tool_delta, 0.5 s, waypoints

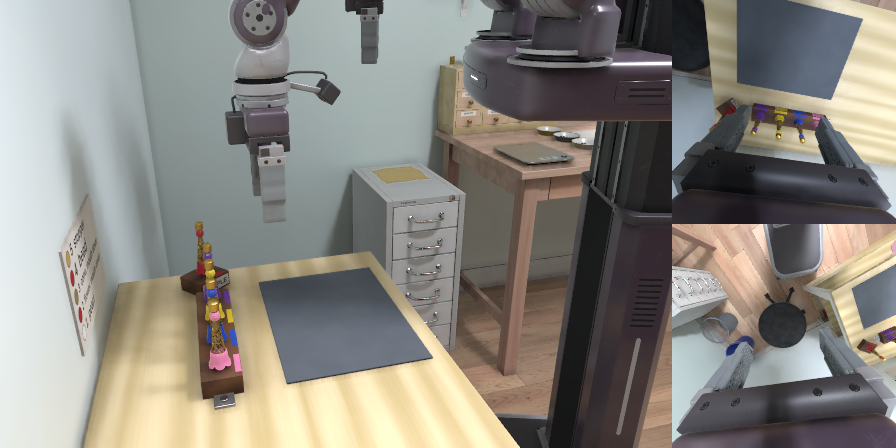R 64 100 1117, 0 100 0, -9 0 -100, 94. L -93 241 690, -1 100 0, 25 1 -97, 94. Base. Camera 431, -1 37 93, 100 2 0

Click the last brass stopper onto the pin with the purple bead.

R499500500 L516518483499501500501 B500500500
